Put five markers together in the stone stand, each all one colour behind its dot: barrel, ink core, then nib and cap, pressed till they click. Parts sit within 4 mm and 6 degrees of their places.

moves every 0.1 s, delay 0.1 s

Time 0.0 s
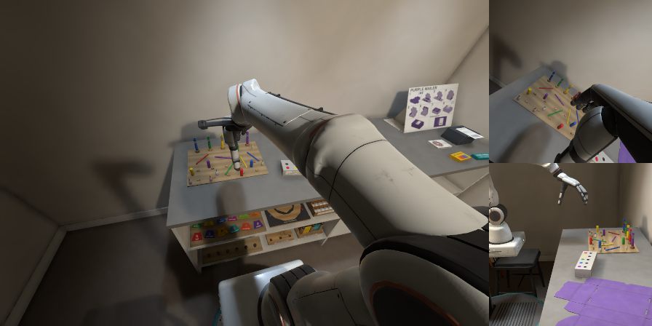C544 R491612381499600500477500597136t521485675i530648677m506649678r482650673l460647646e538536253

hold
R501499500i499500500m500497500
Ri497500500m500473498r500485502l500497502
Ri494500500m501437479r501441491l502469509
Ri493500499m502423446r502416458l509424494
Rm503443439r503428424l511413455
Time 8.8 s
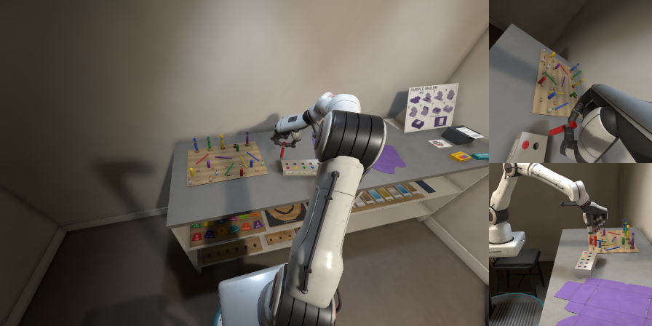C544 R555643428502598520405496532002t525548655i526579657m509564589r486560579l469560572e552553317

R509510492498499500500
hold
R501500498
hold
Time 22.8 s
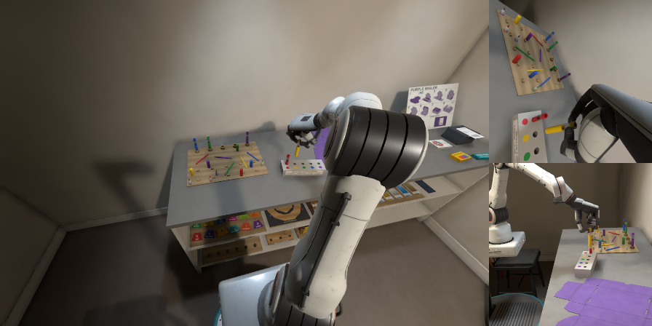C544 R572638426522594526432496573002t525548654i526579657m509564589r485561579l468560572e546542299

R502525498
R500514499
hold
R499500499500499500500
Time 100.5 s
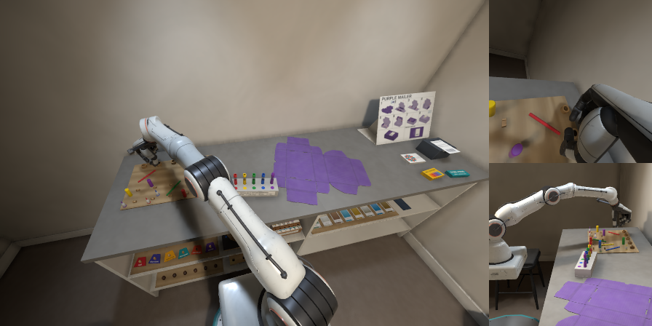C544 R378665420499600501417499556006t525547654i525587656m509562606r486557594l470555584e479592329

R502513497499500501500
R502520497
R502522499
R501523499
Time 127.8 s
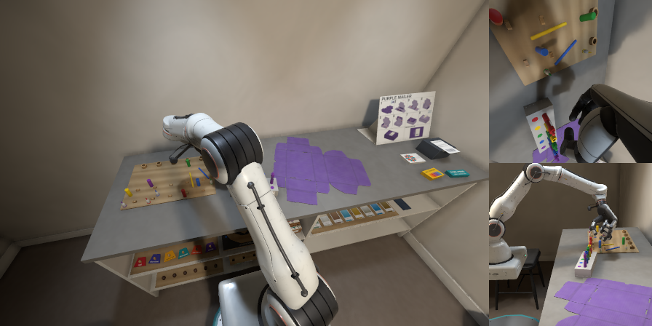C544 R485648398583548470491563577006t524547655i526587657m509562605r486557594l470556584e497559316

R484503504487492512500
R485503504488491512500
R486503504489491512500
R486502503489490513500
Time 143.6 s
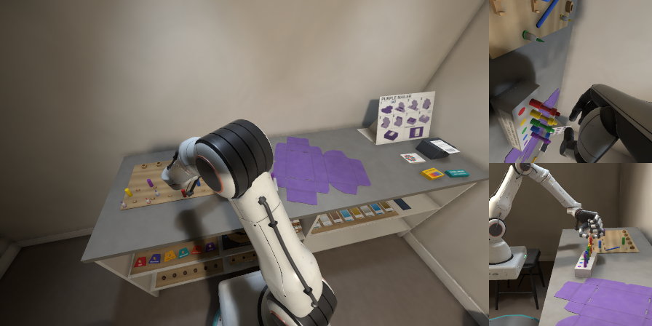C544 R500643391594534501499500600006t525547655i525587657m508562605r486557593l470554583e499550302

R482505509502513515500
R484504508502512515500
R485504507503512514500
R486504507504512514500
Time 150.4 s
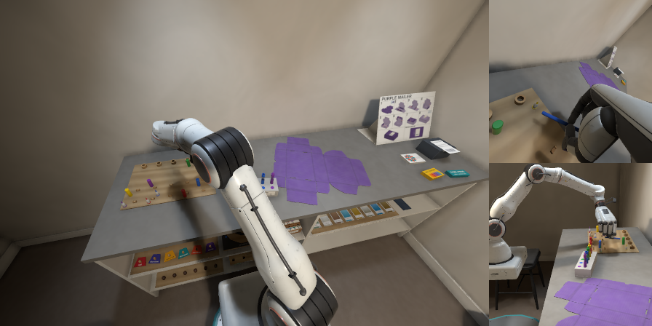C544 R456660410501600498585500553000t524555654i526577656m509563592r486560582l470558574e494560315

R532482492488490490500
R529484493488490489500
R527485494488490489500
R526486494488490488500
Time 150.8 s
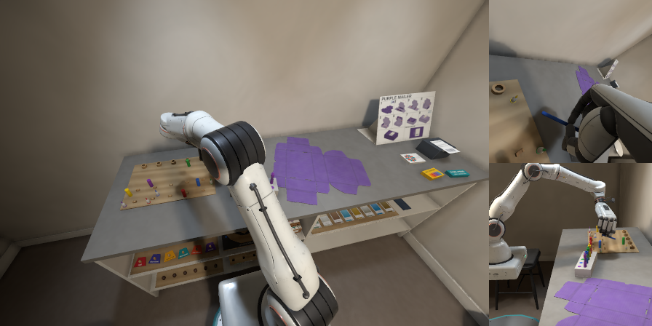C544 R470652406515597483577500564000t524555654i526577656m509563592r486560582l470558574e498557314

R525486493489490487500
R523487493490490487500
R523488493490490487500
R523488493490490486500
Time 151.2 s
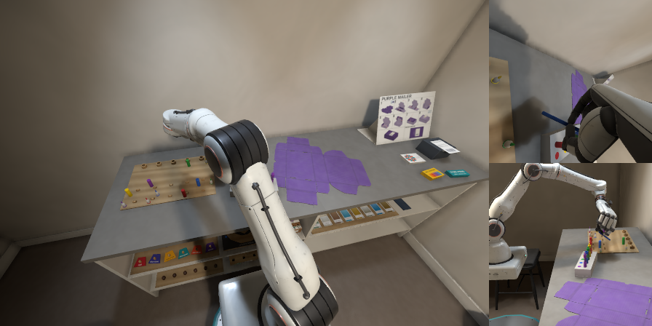C544 R481646402535589471566499575000t524555654i526577656m509563592r486560582l470558574e499556314

R522489493491489486500
R522489492492489486500
R523489492492490485500
R523489492493490485500
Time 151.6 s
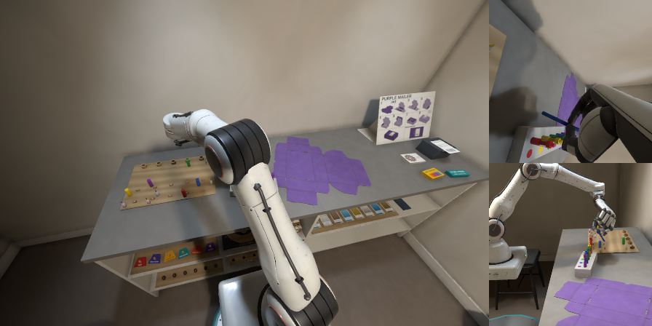C544 R492641399557576467553498585000t524555654i526577656m509563592r486560582l470558574e500555312

R523489492494490485500
R524488491494490485500
R525489490494490484500
R526488490495490484500
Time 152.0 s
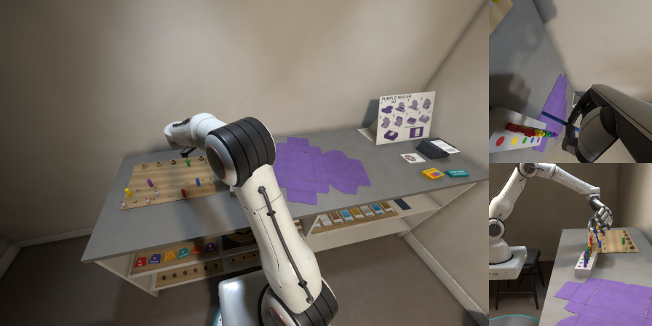C544 R503635396576558471538496592000t524555654i526577656m509563592r486560582l470558574e502552309

R528488489496490484500
R530487489497490484500
R533490488497490484500
R534494488497491485500
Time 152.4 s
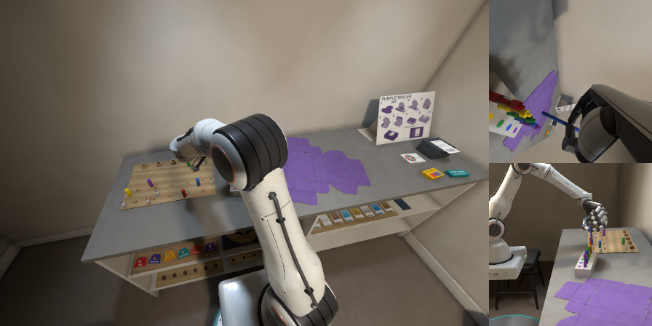C544 R515629392591536481523495597000t524555654i526577656m509563592r486560582l470558574e505548303

R525506491498494490500
R515516494499497495500
R506514497500499497500
R502506499
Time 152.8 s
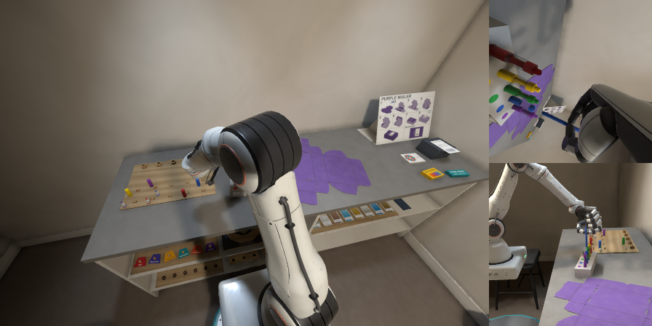C544 R526630389597521489512495599000t524555654i526577656m509563592r486560582l470558574e508546301

R501502499
hold
hold
hold
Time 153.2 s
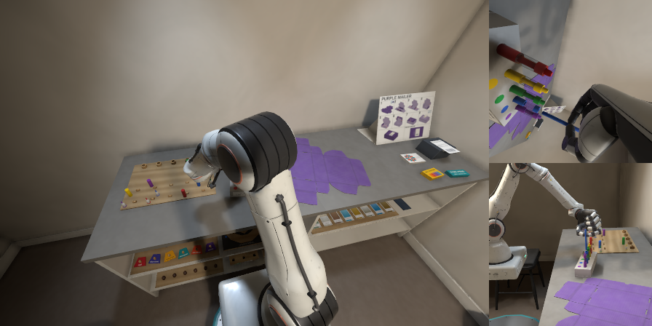C544 R526632389597520489512495599000t524555654i526577656m509563592r486560582l470558574e507546302

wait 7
R500502500499500502500
R500504501498500504500
R500504501
R501502499
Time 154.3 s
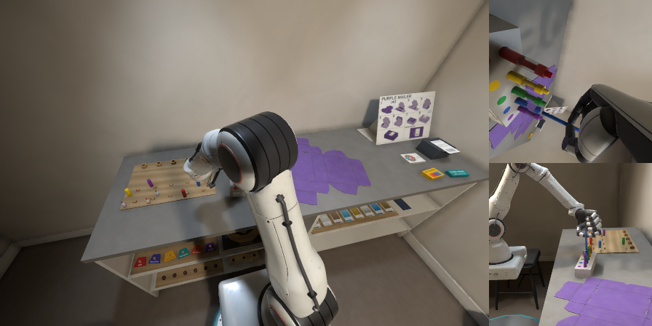C544 R526633389597522489512497599000t524555654i526577656m509563592r486560582l470558574e508546302

R501502499
R501503499
R501507500
R501510500
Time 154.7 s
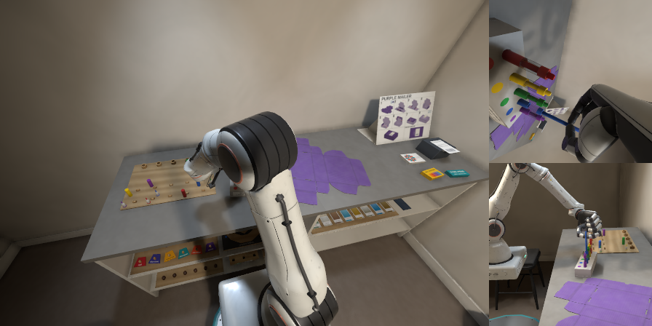C544 R526635389597523489512497599000t524555654i526577656m509563592r486560582l470558574e507546302

R501513499
R501514499
R501509499
hold
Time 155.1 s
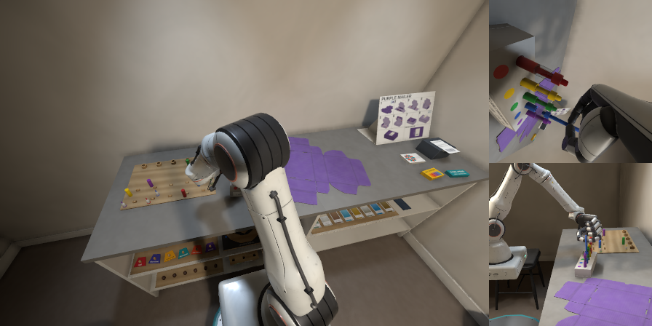C544 R526640390597523489512497599000t524555654i526577656m509563592r486560582l470558574e505549305

R501499499
hold
R501500499
R501506499t501503500r500501499
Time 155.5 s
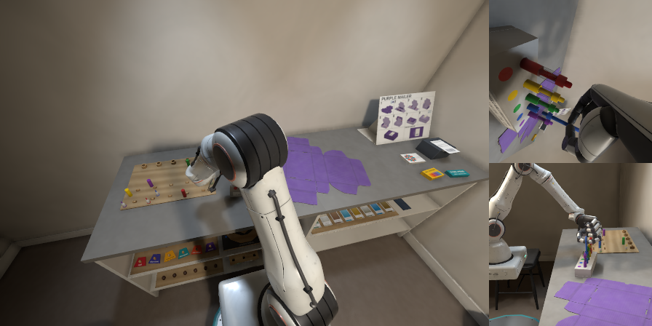C544 R526641390597523489512497599000t524555654i526577656m509563592r486560582l470558574e505549305

R501513499
R501517499
R501517499
R501514500
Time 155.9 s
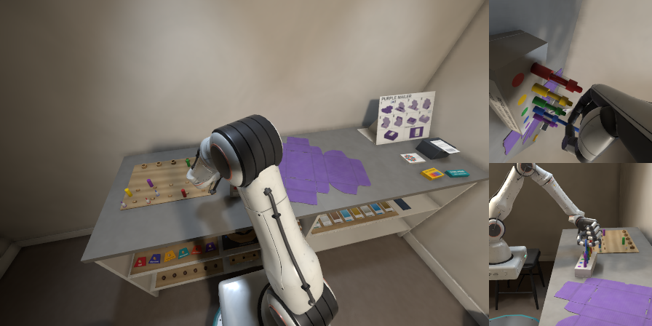C544 R526646389597523489512497599000t525555655i526577657m509563592r486560582l470558574e503551308

R501509500
R501504499
hold
hold
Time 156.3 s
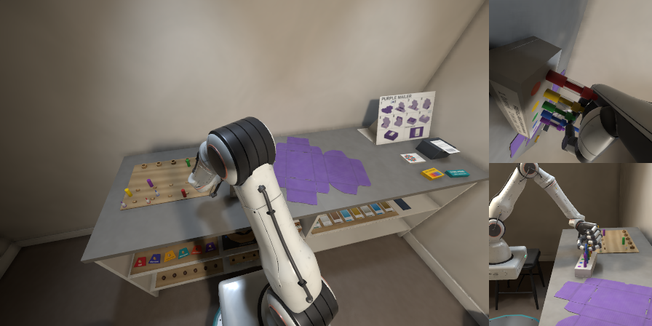C544 R526651389597523489512497599000t525555655i526577657m509563592r486560582l470558574e501553310

hold
R501499499500499500500t500501499i500498499
R501499499500498500500t499500500i500499500
Rt500499500i500501500
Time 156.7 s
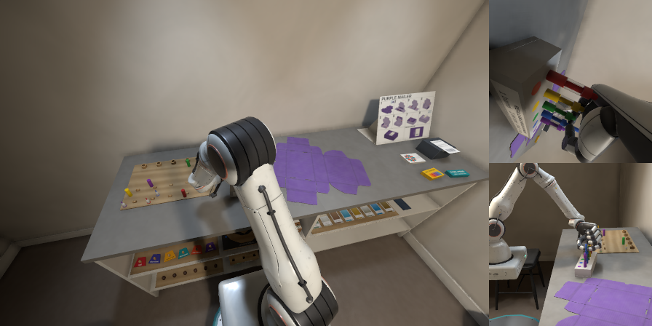C544 R526651389597523489512497599000t525555655i526577657m509563592r486560582l470558574e502553310

Rt500498500i500502500
Rt501497500i500503500
R501498500t500496500i499505500m500500502r500499502l500499502
R501492500t500494500i499508500m500500503r500500504l500500504
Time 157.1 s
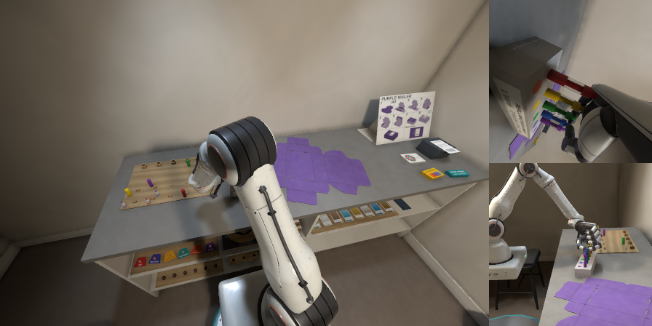C544 R526651389597523491510497599000t525553655i526579657m509563592r486560582l470558574e502552310

R501485499m500500509r500500505l500499505
R501482499m500500504r500500505l500499505
R501483499i500501500m500497506l500499503
R501489499m500498505r500500503l500500502
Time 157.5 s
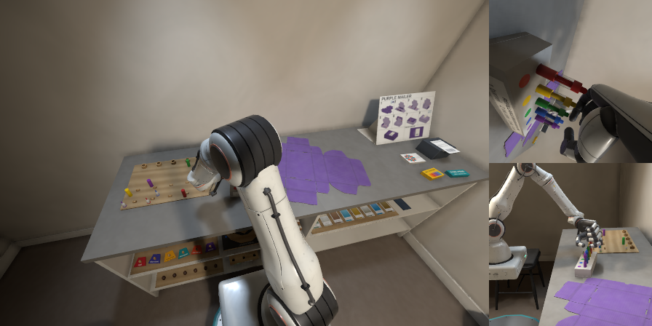C544 R526646390597523491510497599006t525547655i525587657m509563599r486560587l469557579e504550307

Rr500500503l501500502
Rl501500502
Rm500501502r500499502l501500502
Rl501499502 B500501500
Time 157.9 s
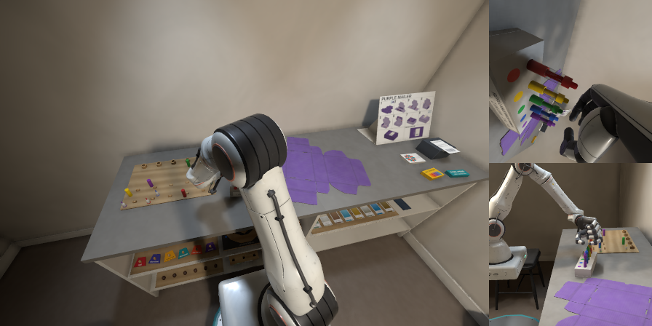C544 R526643389597523491510497599006t525547655i525587657m509560603r486560591l469557582e505549306

Rm500501502r500499501 B499506500
Rr500499501 B496516500
Rr500499501 B493527500
Rr500499501 B491538499
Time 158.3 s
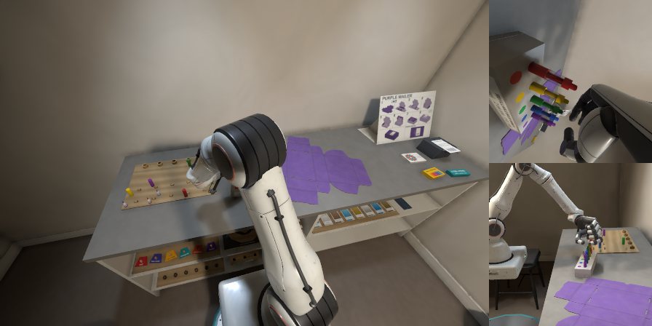C544 R526643389597523491510497599006t525547655i525587657m509561605r486558592l470556584e504549305

Rr500499501 B489547499
B488554499
B487559500
B486563500
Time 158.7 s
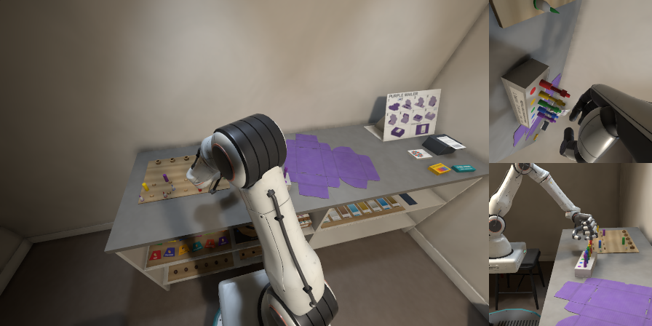C544 R526643389597523491510497599006t525547655i525587657m509561605r486557594l470556584e504549306

B485565499
B485564499
B486561499
B487557500
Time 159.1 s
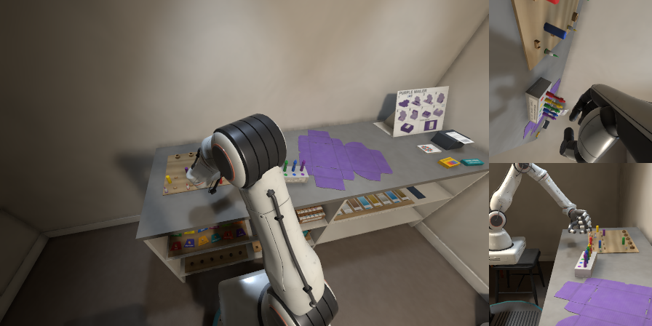C544 R526643390597523491510497599006t525547655i525587657m509561605r486557594l470556584e505549306

B488549500
B490540500
R503499500 B493531499
B495522499
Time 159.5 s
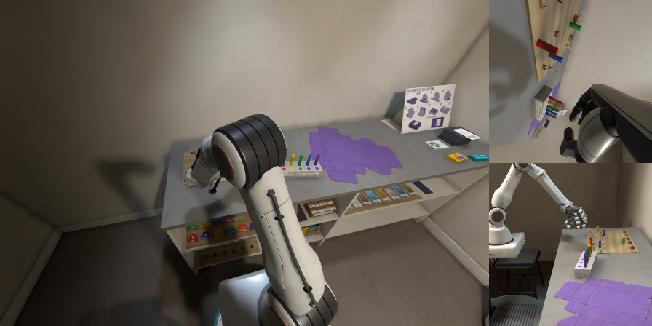C544 R527643390597523491510497599006t525547655i525587657m509561605r486557594l470556584e505549306

B498510500
hold
hold
hold
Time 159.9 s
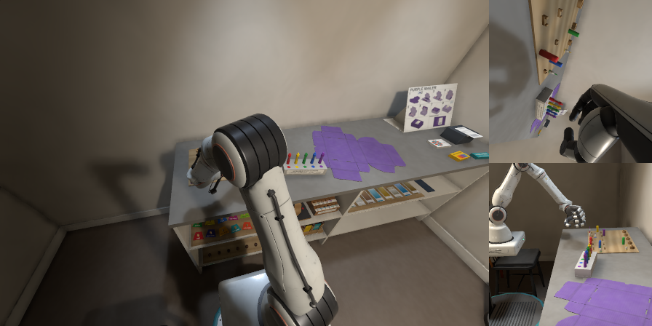C544 R527643390597523491510497599006t525547655i525587657m509561605r486557594l470556584e505549306

hold
hold
hold
R492501502497500502500t500498500i500501500
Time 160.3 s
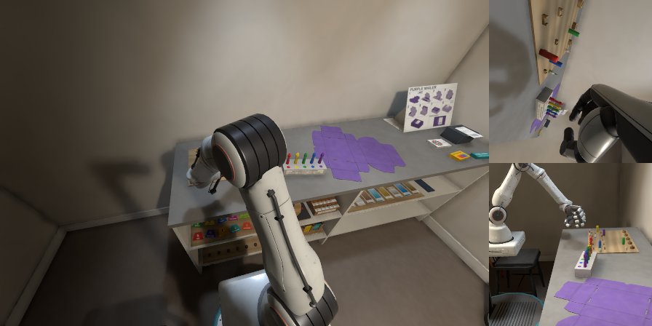C544 R526643390597523491510497599006t525547655i525587657m509561605r486557594l470556584e505549306

R483504504493501505500t500493500i499507500
R479505505490502508500t500492500
R480504506487502510500
R481503506486502512500
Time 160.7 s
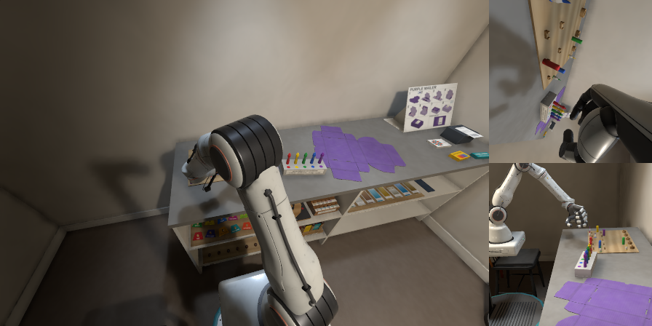C544 R520645391595528487512507599014t525541655i525592657m509561605r486557594l470556584e503550307

R483502505486501513500
R485502504486500514500
R486501504487499514500
R487501504488498514500
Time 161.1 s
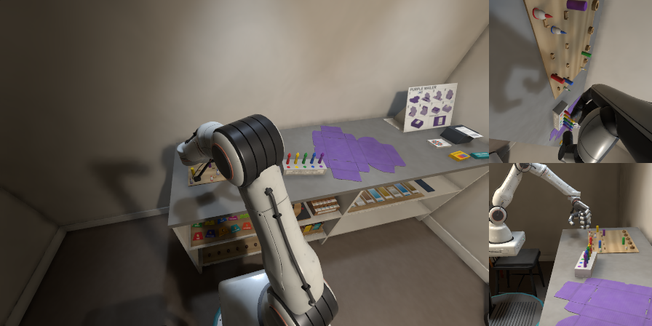C544 R511647393589540478510531595018t525539655i524594657m509561605r486557594l470556584e504550307

R487501504488497515500
R488501503488496515500
R488501503489496515500
R489501503490495515500
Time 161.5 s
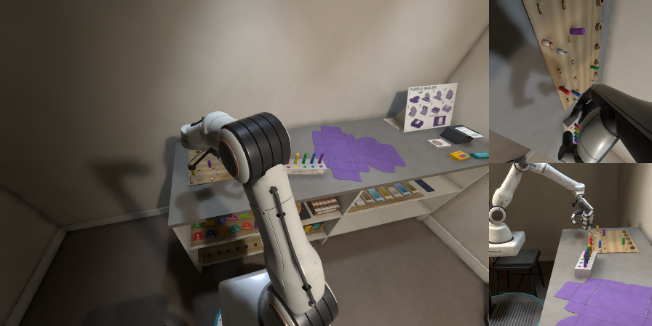C544 R504649395581552473497549587018t525539655i524594657m509561605r486557594l470556584e507549308

R489501503490494516500
R489502502491494516500
R489502502493493516500
R489502502494493517500
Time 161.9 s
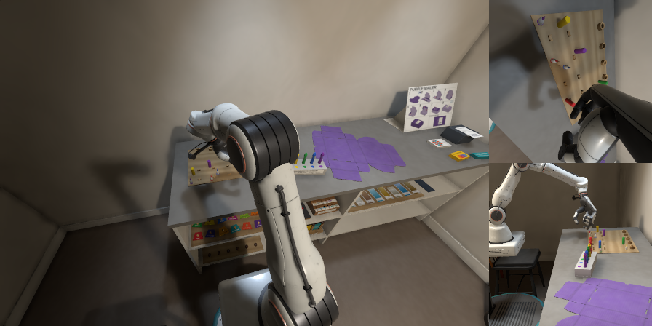C544 R498651396571564471478559577018t525539655i524594657m509561605r486557594l470556584e511549309

R489501502494492517500
R489501502495492517500
R488502502497492517500
R488503502498492517500
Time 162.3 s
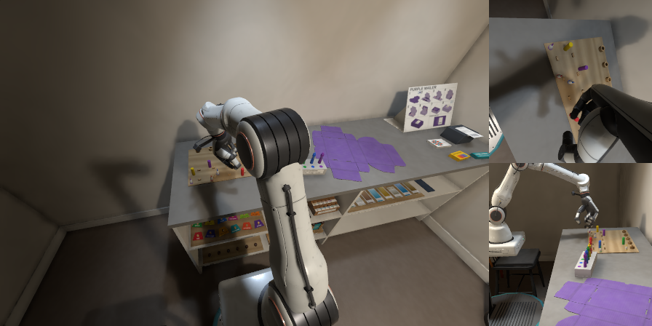C544 R492652398558577473454558568018t525539655i524594657m509561605r486557594l470556584e515547308

R488503502499491518500
R488503501500492518500
R486504501501492518500
R485505501502492517500
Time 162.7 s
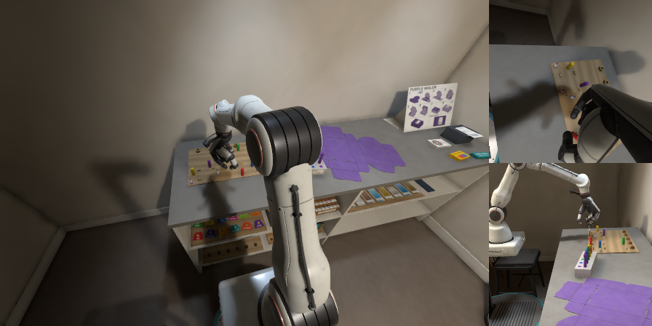C544 R484654400540589478433545559018t525539655i524594657m509561605r486557594l470556584e519546307

R484506501504493517500
R481506502506493517500
R479507502507494517500
R474509503508494516500
